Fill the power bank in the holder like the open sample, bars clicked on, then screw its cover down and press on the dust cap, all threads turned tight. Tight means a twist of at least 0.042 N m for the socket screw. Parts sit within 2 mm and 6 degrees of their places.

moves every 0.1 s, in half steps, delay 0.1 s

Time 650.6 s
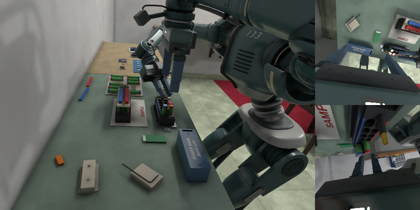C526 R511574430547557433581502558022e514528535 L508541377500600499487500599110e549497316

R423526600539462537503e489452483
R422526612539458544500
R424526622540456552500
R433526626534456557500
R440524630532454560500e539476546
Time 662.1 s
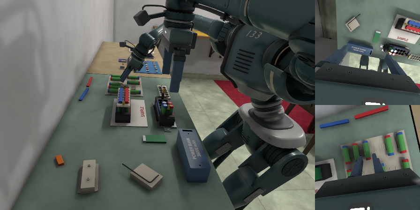C526 R461588492450586493487501599028e532516552 L508541377500600499487500599110e549497316

R500528498
R500534498
R500530500
R500518502
R500506500
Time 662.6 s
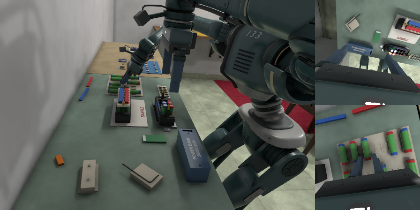C526 R461594491450587493488501599028e530518551 L508541377500600499487500599110e549497316

hold
R500500498500500500483
hold
hold
hold
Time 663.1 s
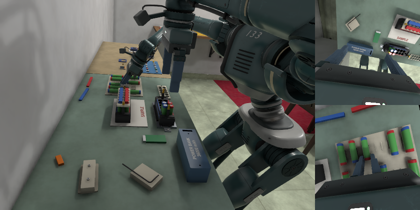C526 R461595491450587493488501599018e530518551 L508541377500600499487500599110e549497316

hold
R500500500500500500493
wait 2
R500486500
R500472500
R506458493501504496500
R517452487499512487500
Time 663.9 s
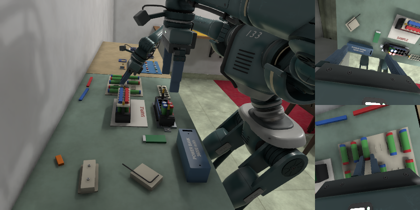C526 R461591491451587493488501599017e531517551 L508541377500600499487500599110e549497316

R533458472497522475500
R551470456496532462500
R567476439492542451500e452468450
R577476429490550443500e451466444
R583472422485552439500
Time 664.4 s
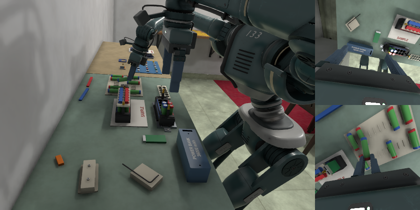C526 R474581480480598499518504598017e524510545 L508541377500600499487501599110e548497316

R584468416479554440500
R583468414472554443500
R581466413465554445500
R577464411458554450500e509522516
R573464410455554455500e518528529
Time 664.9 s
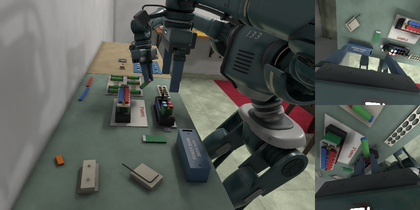C526 R497572457528592472565504576017e517510537 L508541377500600499487500599110e549497316

R569462409451554461500e525532534
R564462414449552464500
R551470429455544472500
R539482443464536478500
R525506461474526486500
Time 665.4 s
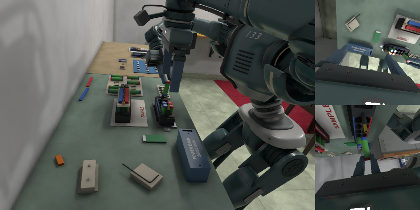C526 R514563435530560426592502539017e523518545 L508541377500600500487500599110e549497316

R515530477483516492500
R506536491493508496500
R500530498
R500518500
hold
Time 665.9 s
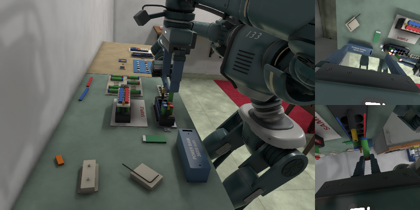C526 R517570431525550417596500529017e524525547 L508541377500600499487500599110e549497316

hold
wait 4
R498500500
R497502497498500500500
R495502495
R495504493
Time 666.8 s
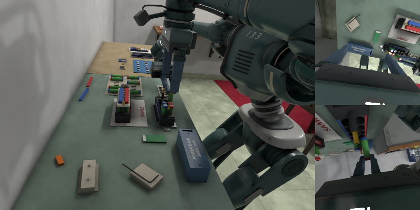C526 R516571431525549417596500529017e524526546 L508541377500600499487500599110e549497316

R495504493
R497508495
R498510498
R498510500
R500510500
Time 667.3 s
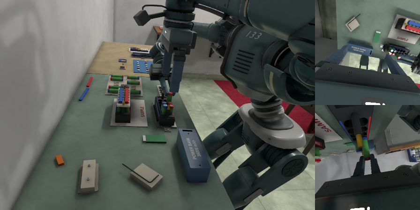C526 R515573429525549417596500529017e523527545 L508541377500600499487500599110e549497316

R500510500
R500510500
R500510500
R500510500
R500510500
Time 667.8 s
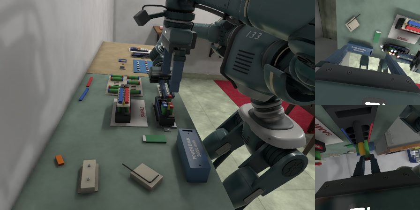C526 R515575429525549417596500529017e522528545 L508541377500600499487500599110e549497316

R500510500
R500510500
R500510500
R500512500
R500510500
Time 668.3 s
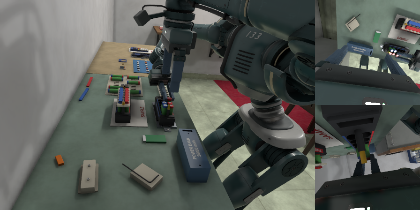C526 R515578429525549417596500529017e522530544 L508541377500600499487500599110e549497316

R500508500e498496500
hold
R500502500
R500502500500500500510
R500500500500500500505
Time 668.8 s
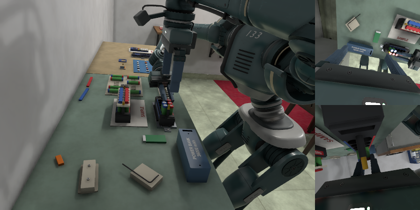C526 R515580429525549417596500529017e522530544 L508541377500600499487501599110e549497316

hold
hold
hold
hold
R499488504
R498474510
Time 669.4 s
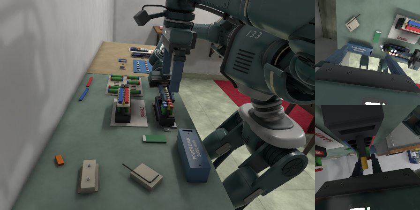C526 R515580429525549417596500529022e522530544 L508541377500600499487500599110e549497316

R497456512500498502500
R495442511503496503500
R492444525511490507500
R488458544518482510500
R480486569529470517500
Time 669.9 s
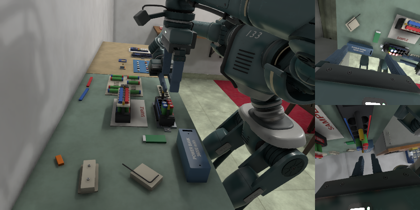C526 R514568433527553420594502533022e525523547 L508541377500600500487500599110e549497316

R474514590538462523500e502464498
R466532609543456528500e502466498
R461538622546450533503
R457540628547448539500
R453540629543448544500
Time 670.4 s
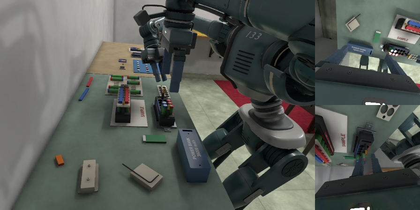C526 R506571459534582454576505565025e526515548 L508541377500600500487500599110e549497316

R449538628538448549500e530492523
R448536624533448552500e546500535
R446536623529448556500e564514545
R444534621522448558500e585530552
R446530613516450559500
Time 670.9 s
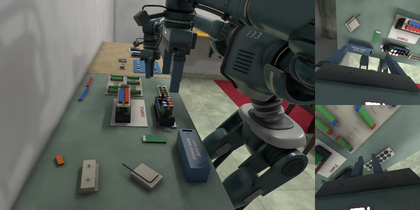C526 R493581493501600495535504594025e537515555 L508541377500600500487500599110e549497316

R448526603510452556500
R458522587508458547500
R466516568506468538503
R477510546504478528500
R488508528502486517500
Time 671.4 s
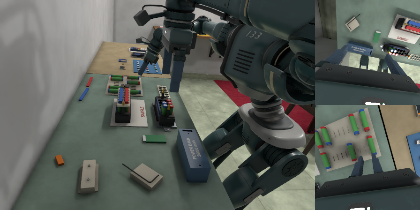C526 R480587518457590495494502600027e563525566 L508541377500600500487500599110e549497316

R495504513
hold
hold
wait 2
R498508498
R498516498500500502500
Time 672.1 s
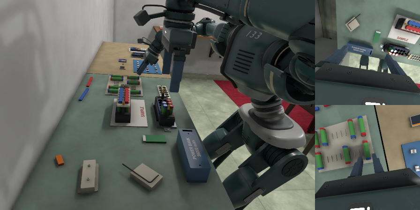C526 R478587522450587494488500599028e568526566 L508541377500600499487500599110e549497316

R498524500
R500528500
R500526498
R500520498
R500510500
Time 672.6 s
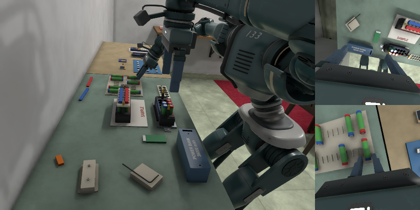C526 R478594521450586493488501599028e566526566 L508541377500600499487500599110e549497316

hold
hold
R500500500500500500483
hold
hold
R500500500
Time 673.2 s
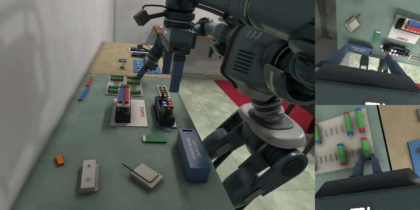C526 R478595521450586493488501599018e565526566 L508541377500600499487500599110e549497316

hold
R500500500500500500493
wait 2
R500488500
R500472498
R505458489501502494500
R510452475501506486500
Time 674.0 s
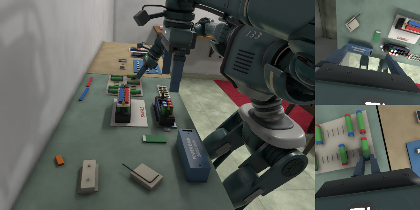C526 R478592521450586493488501599017e566526566 L508541377500600499487500599110e549497316

R515460452499512475500
R524476429498518463500
R535480407498522452500e385456464 Le500500500
R540480392498526444500e373446445
R542476384497528440500e372450429
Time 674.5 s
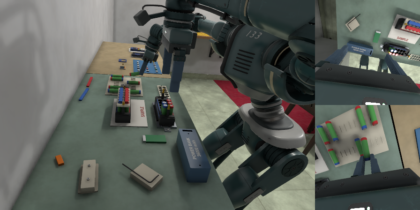C526 R484583506475597498501503600017e549520562 L508541377500600499487501599110e549497316

R545476381491528439500e392464425
R546476377486530442500
R544474377484530443500
R542472374480528442500
R540470374476528443500e446518439
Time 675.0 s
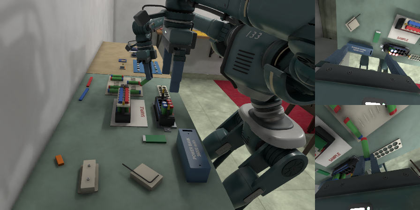C526 R496576473529595489530502595017e521512542 L508541377500600499487501599110e548497316

R538468373473530445500e456526447
R534468374470530448500e465530453
R529470390473528455500
R522476409476524462500
R517492434482518471500
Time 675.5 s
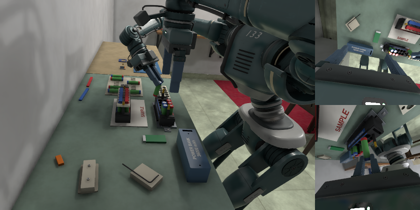C526 R506568440563565459554501584017e509518527 L508541377500600499487501599110e548497316

R509510459487512483500
R503520478493506492500
R500524492
R500518500
hold
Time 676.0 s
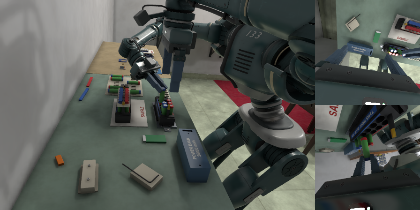C526 R509570430568550447561500579017e507526523 L508541377500600499487500599110e548497316

hold
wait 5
R502500498
R505502495
R507504495498500502500
R507506495
